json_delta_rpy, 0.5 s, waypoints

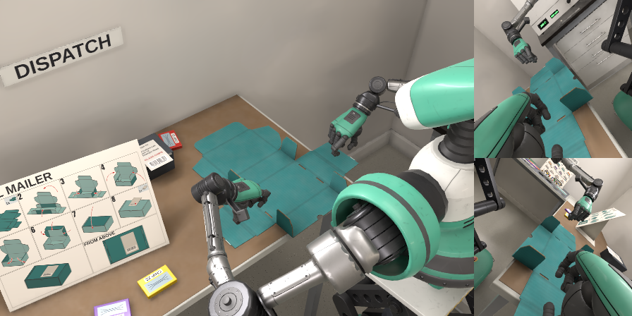R 396 -190 78, 0 15 -99, 0 99 15, 26, tips 17 18 106, 16 75 108, 6 43 74, -10 40 66, -22 39 60. L 397 176 78, 1 -15 -99, 1 99 -15, 26, tips 16 -18 107, 16 -75 108, 6 -44 74, -10 -41 66, -21 -39 60. Base. Camera -246 799 1137, 54 -48 -69, -65 -76 1

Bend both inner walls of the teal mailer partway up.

{"right": {"position": {"x": 48.8, "y": -59.2, "z": -63.6}, "rotation": {"roll": -0.2, "pitch": 0.0, "yaw": 0.0}, "grip": 0.28, "thumb": {"thumb_x": -0.1, "thumb_y": 0.1, "thumb_z": -0.1}, "index": {"index_x": 0.0, "index_y": 0.1, "index_z": 0.0}, "middle": {"middle_x": 0.0, "middle_y": 0.0, "middle_z": 0.1}, "ring": {"ring_x": 0.0, "ring_y": 0.4, "ring_z": -0.8}, "little": {"little_x": 0.1, "little_y": 0.0, "little_z": 0.0}}, "left": {"position": {"x": 52.4, "y": 58.1, "z": -64.0}, "rotation": {"roll": 0.2, "pitch": 0.1, "yaw": 0.0}, "thumb": {"thumb_x": 0.0, "thumb_y": -0.2, "thumb_z": 0.0}, "index": {"index_x": -0.3, "index_y": 0.3, "index_z": 0.1}, "middle": {"middle_x": 0.0, "middle_y": 0.0, "middle_z": 0.1}, "little": {"little_x": 0.2, "little_y": 0.0, "little_z": 0.1}}, "base": {"forward": 0.0, "left": -0.1, "turn_left": 0.0}}
